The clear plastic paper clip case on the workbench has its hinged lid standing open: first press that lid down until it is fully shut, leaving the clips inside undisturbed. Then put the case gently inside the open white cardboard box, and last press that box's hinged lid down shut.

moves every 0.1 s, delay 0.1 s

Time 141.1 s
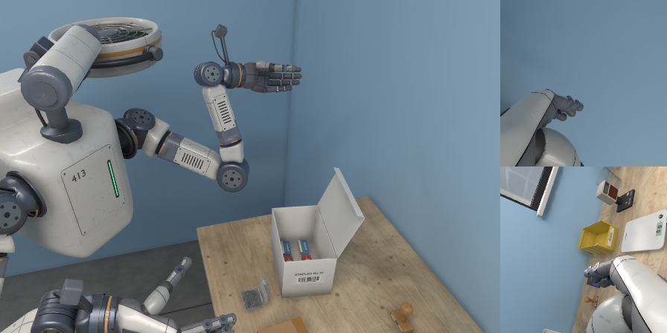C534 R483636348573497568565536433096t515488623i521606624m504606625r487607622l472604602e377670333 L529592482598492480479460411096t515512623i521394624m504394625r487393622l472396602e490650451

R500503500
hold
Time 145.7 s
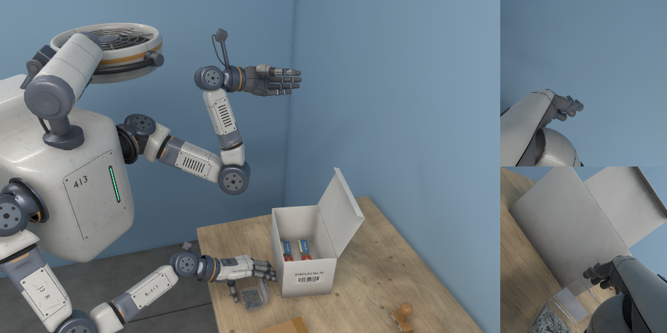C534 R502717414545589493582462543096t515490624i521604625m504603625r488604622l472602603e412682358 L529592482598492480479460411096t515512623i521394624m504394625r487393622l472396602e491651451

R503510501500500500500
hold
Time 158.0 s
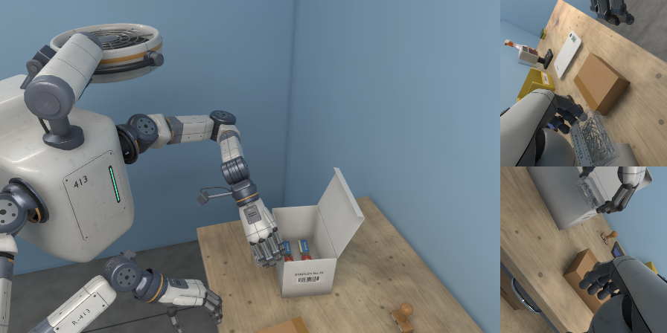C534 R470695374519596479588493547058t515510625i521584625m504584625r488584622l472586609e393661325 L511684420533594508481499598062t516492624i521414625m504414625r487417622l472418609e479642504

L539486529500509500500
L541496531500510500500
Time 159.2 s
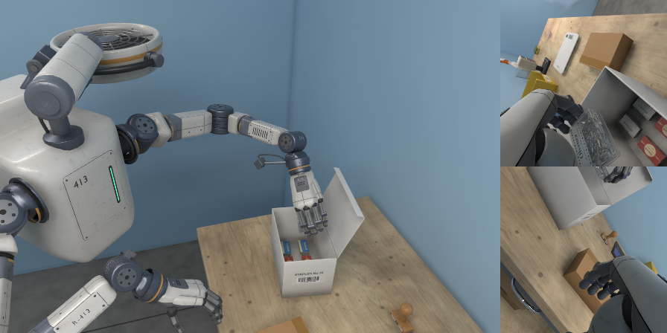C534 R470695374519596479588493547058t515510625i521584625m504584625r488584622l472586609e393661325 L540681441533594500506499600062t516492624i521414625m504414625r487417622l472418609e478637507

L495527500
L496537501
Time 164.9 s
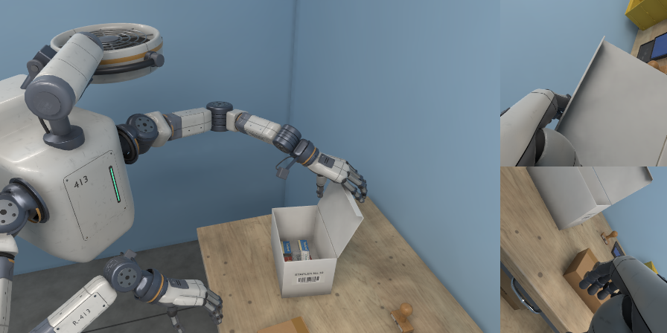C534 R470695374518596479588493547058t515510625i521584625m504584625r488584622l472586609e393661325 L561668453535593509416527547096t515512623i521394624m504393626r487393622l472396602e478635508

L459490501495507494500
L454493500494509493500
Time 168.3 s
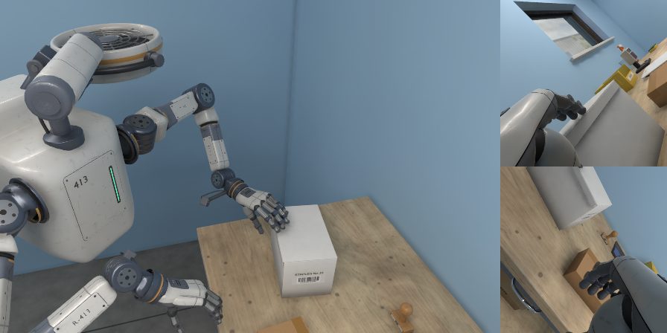C534 R470695374518596479588493547058t515510625i521584625m504584625r488584622l472586609e393661325 L515694450556570456457570557094t515512623i523406627m505401626r487393622l472396602e460627522

L500456501i499493499m499494499
L501464500i498489498m499493499
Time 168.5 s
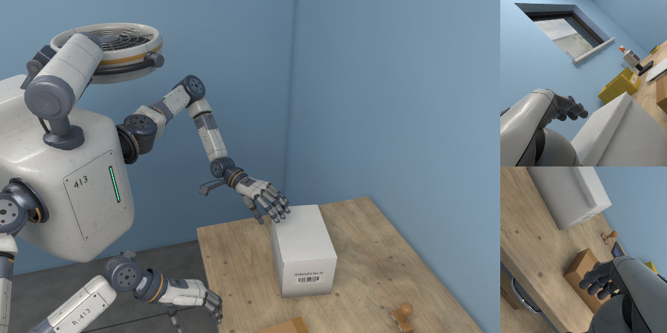C534 R470695374519596479588493547058t515510625i521584625m504584625r488584622l472586609e393661325 L515682451556570456457570558095t515512623i523407627m505398626r487393622l472396602e450621526

L501477500i498489498
Li499493498
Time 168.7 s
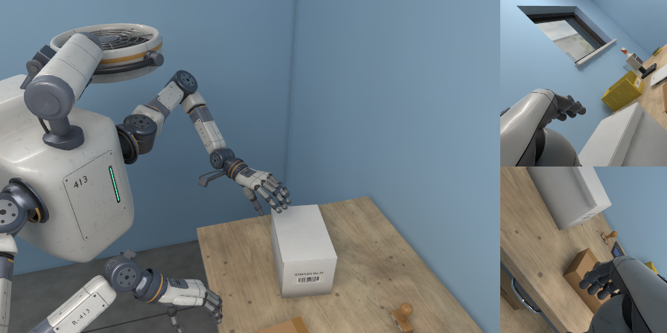C534 R470695374519596479588493547058t515510625i521584625m504584625r488584622l472586609e393661325 L515677450556571456457570558096t515512623i521400626m504395626r487393622l472396602e447620527

Li500496499
hold
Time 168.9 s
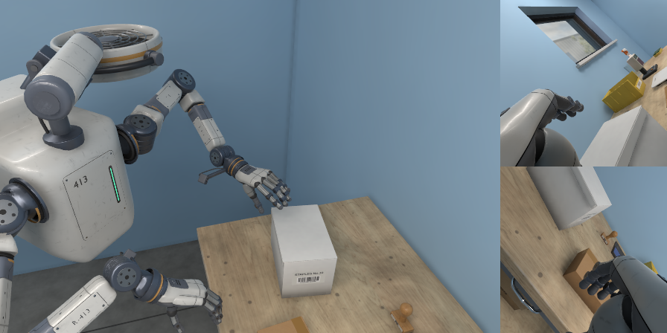C534 R470695374519596479588493547058t515510625i521584625m504584625r488584622l472586609e393661325 L515676450556570456457570558096t515512623i521396625m504394626r487393622l472396602e446619527

hold
L500500500500499500500
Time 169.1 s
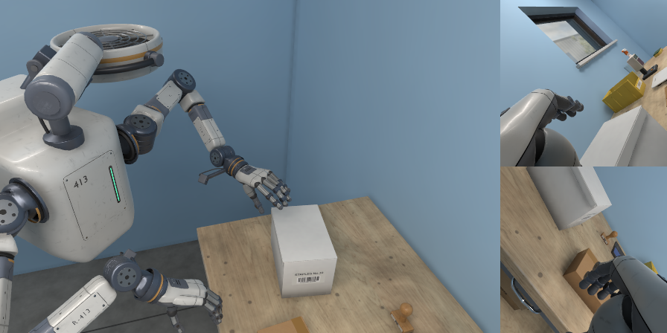C534 R470695374519596479588493547058t515510625i521584625m504584625r488584622l472586609e393661325 L515676450556570456457570558096t515512623i521395624m504394626r487393622l472396602e446619527

L500497502
L499488509
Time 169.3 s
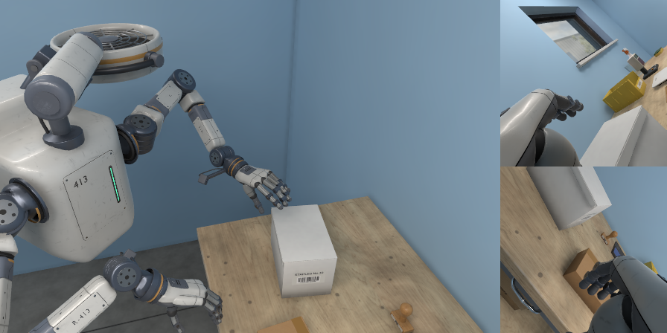C534 R470695374519596479588493547058t515510625i521584625m504584625r488584622l472586609e393661325 L515675451556570457457570557096t515512623i521394624m504394626r487393622l472396602e446619527

L497480516
L497479517e482480500
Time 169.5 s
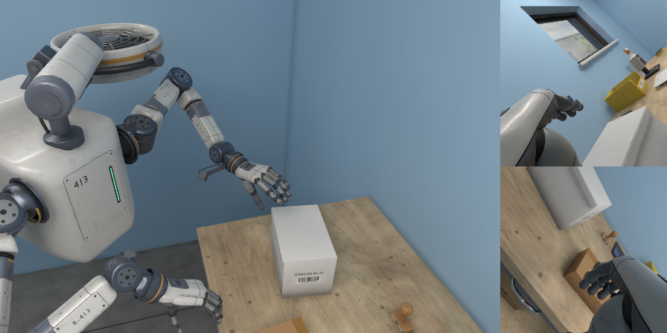C534 R470695374518596479588493547058t515510625i521584625m504584625r488584622l472586609e393661325 L515672453556570457457570557096t515512623i521394624m504394626r487393622l472396602e443618527

L498488510e493483498
hold
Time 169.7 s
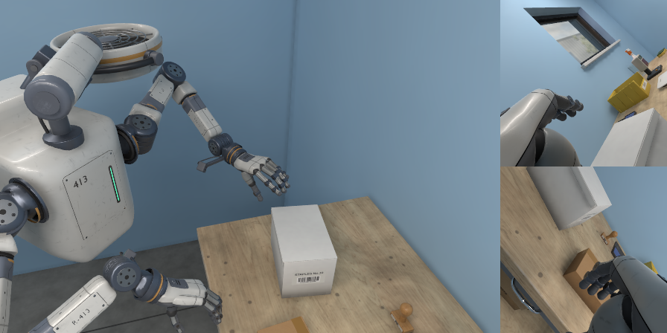C534 R470695374519596479588493547058t515510625i521584625m504584625r488584622l472586609e393661325 L514668456556570457457570558096t515512623i521394624m504394626r487393622l472396602e439613528

hold
hold
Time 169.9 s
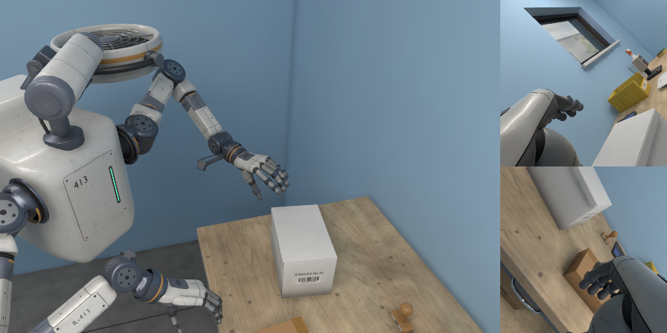C534 R470695374518596479588493547058t515510625i521584625m504584625r488584622l472586609e393661325 L514668456556570457457570558096t515512623i521394624m504394626r487393622l472396602e439611527

hold
hold
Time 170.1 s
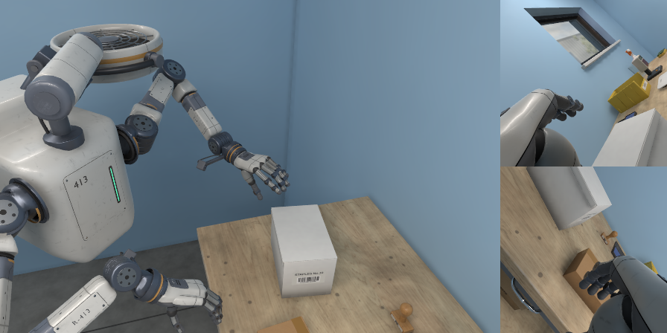C534 R470695374519596479588493547058t515510625i521584625m504584625r488584622l472586609e393661325 L514668456556570456457570558096t515512623i521394624m504394626r487393622l472396602e439611527

hold
hold
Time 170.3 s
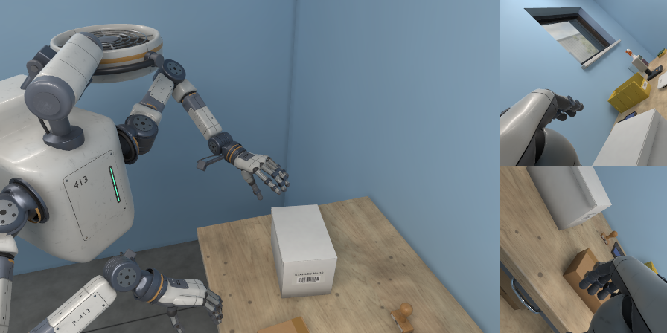C534 R470695374519596479588493547058t515510625i521584625m504584625r488584622l472586609e393661325 L514668456556570456457570558096t515512623i521394624m504394626r487393622l472396602e439611527

hold
hold
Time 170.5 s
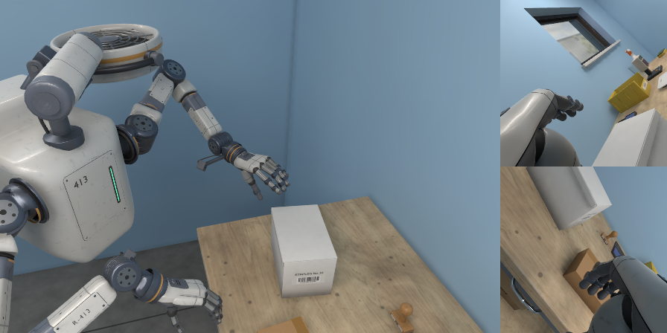C534 R470695374519596479588493547058t515510625i521584625m504584625r488584622l472586609e393661325 L514668456556570456457570558096t515512623i521394624m504394626r487393622l472396602e439611527

done
